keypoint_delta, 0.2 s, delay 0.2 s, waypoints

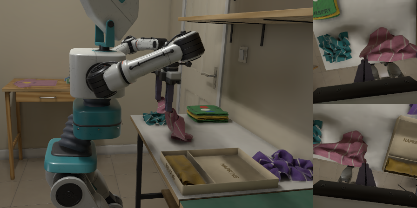R 69 337 1339, 0 100 0, 30 0 -96, 2. L 24 334 1548, 0 100 0, 22 0 -98, 2. Base. Camera 513, 1 23 97, 100 -5 0

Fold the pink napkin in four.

R503429484502501498499501507 L501430488497500503499501494 B501500500
